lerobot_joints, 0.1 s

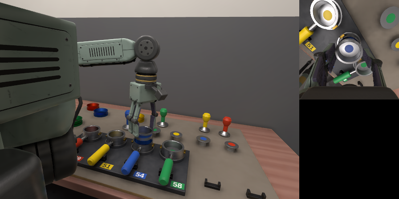R joints -56 104 66 132 64 97 44, 537 -74 105, 0 0 -100, 83 -56 0, 64. Torso joints 570. Base. Camera 78 -225 336, 92 27 -27, 30 -95 6
{"j1.pos": -56.5, "j2.pos": 104.3, "j3.pos": 66.4, "j4.pos": 131.7, "j5.pos": 63.6, "j6.pos": 97.3, "j7.pos": 44.0, "grip.pos": 54, "t1.pos": 569.8, "forward.pos": 0.0, "left.pos": 0.0, "turn_left.pos": 0.0}

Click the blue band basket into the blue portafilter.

{"j1.pos": -56.4, "j2.pos": 104.0, "j3.pos": 66.6, "j4.pos": 131.9, "j5.pos": 63.9, "j6.pos": 97.3, "j7.pos": 44.9, "grip.pos": 49, "t1.pos": 569.8, "forward.pos": -0.2, "left.pos": 0.0, "turn_left.pos": 0.0}
